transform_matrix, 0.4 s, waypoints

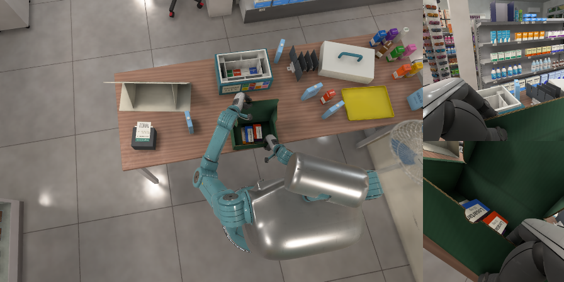R 379 -53 796, 9 17 -98, 100 -4 9, 2, tips 15 33 124, 20 47 124, 5 53 123. L 532 34 1059, 7 -65 -76, -99 6 -15, 0, tips 15 -39 124, 20 -52 126, 4 -51 125. Base. Camera 4 325 2278, 29 -6 -96, -18 -98 0
right matrix: 0.024 0.995 0.093 0.379 0.985 -0.040 0.170 -0.053 0.173 0.087 -0.981 0.796; gripper: 0.002; thumb: 0.015 0.033 0.124; index: 0.020 0.047 0.124; middle: 0.005 0.053 0.123
left matrix: -0.144 -0.987 0.072 0.532 -0.759 0.063 -0.648 0.034 0.635 -0.148 -0.759 1.059; gripper: 0.000; thumb: 0.015 -0.039 0.124; index: 0.020 -0.052 0.126; middle: 0.004 -0.051 0.125
base: 0.000 0.000 0.000

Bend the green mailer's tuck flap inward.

right matrix: 0.029 0.997 0.077 0.376 0.985 -0.042 0.170 -0.054 0.172 0.071 -0.982 0.786; gripper: 0.000; thumb: 0.016 0.044 0.121; index: 0.020 0.043 0.123; middle: 0.005 0.053 0.124
left matrix: -0.193 -0.972 0.132 0.528 -0.756 0.062 -0.652 0.034 0.625 -0.226 -0.747 1.058; thumb: 0.019 -0.064 0.113; index: 0.019 -0.032 0.117; middle: 0.004 -0.045 0.121
